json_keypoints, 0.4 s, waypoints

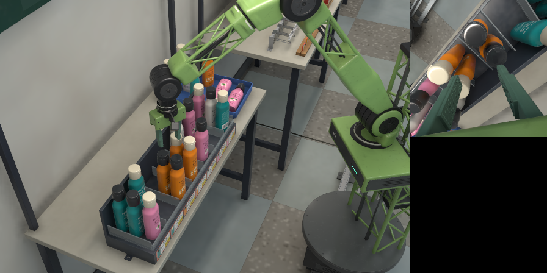R 879 94 280, 0 0 -100, 91 43 0, 58. Base. Camera 960 1293 1374, -13 -73 -67, -99 17 0
{"arm": {"points": [878.4, 93.7, 400.0, 843.2, 77.1, 279.9, 914.2, 110.5, 280.2]}, "base": [0.0, 0.0, 0.000]}

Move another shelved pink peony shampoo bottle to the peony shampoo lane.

{"arm": {"points": [760.8, -17.4, 401.8, 725.5, -33.6, 281.7, 796.7, -0.9, 281.9]}, "base": [0.0, -0.1, 0.000]}
